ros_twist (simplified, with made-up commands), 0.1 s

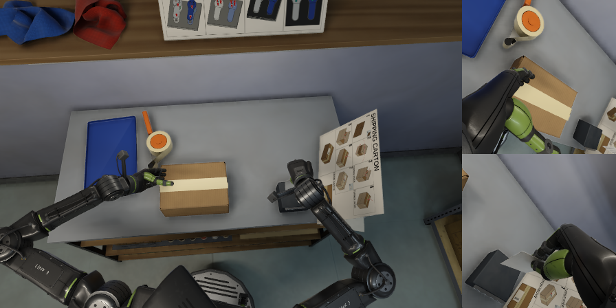R 530 -244 254, 14 -20 -97, 94 34 7, 0, tips 15 40 124, 21 49 125, 4 53 125, -12 49 121, -28 48 109. L 459 200 229, 26 -89 -39, -51 -46 72, 96, tips 15 26 115, 21 -120 115, 4 -121 116, -12 -121 113, -28 -116 93. Base. Camera 105 -84 1237, 43 7 -90, 18 -98 1

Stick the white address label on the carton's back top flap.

right_twist: {linear: {x: -0.043, y: 0.245, z: 0.008}, angular: {x: 0.39, y: 0.53, z: 0.93}}
right_gripper: {position: 0.000}
right_thumb: {thumb_x: 0.000, thumb_y: 0.000, thumb_z: 0.000}
right_index: {index_x: 0.000, index_y: 0.000, index_z: 0.000}
right_middle: {middle_x: 0.000, middle_y: 0.000, middle_z: 0.000}
right_ring: {ring_x: 0.000, ring_y: 0.000, ring_z: 0.000}
right_little: {little_x: 0.000, little_y: 0.000, little_z: 0.000}
left_twist: {linear: {x: -0.002, y: 0.004, z: 0.000}, angular: {x: 0.00, y: 0.00, z: 0.00}}
left_gripper: {position: 0.096}
left_thumb: {thumb_x: 0.000, thumb_y: 0.000, thumb_z: 0.000}
left_index: {index_x: 0.000, index_y: 0.000, index_z: 0.000}
left_middle: {middle_x: 0.000, middle_y: 0.000, middle_z: 0.000}
left_ring: {ring_x: 0.000, ring_y: 0.000, ring_z: 0.000}
left_little: {little_x: 0.000, little_y: 0.000, little_z: 0.000}
cmd_vel: {linear: {x: 0.000, y: 0.000}, angular: {z: 0.00}}
